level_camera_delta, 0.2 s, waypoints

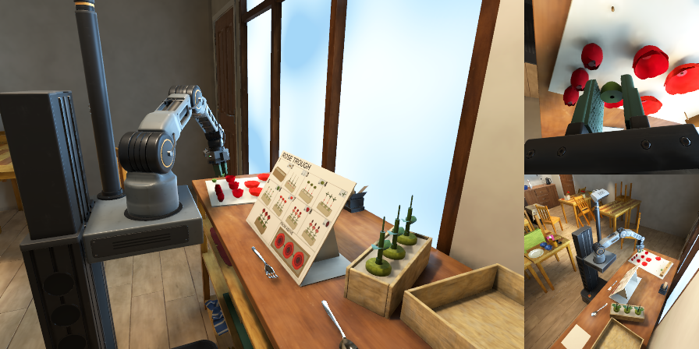R -191 395 1366, 16 98 -11, 58 0 81, 24. Base. Camera 500, 0 28 96, 100 0 0

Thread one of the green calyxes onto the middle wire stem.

R530460450499500500476 B500500500
